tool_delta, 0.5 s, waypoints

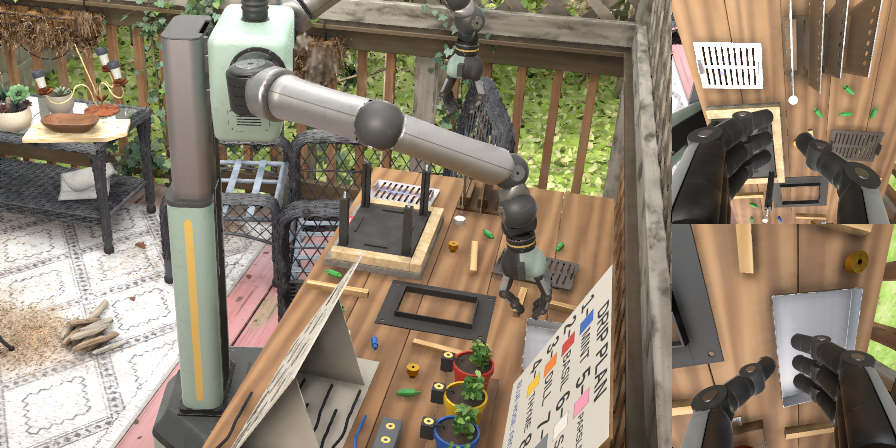R 427 1023 1549, 20 98 -6, 95 -21 -24, 16, tips 0 -18 145, 23 16 146, 0 16 146, -23 16 146. L 342 798 2146, 0 100 0, 91 0 -41, 23, tips 0 21 145, 23 -19 146, 0 -19 146, -23 -19 146. Base. Camera 1113, 1 47 88, 100 -2 0

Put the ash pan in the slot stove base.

R468492552500500500501t500500500i500500500m500500500r500500500 L500500500500500500501t500500500i500500500m500499500r500499500 B500500500
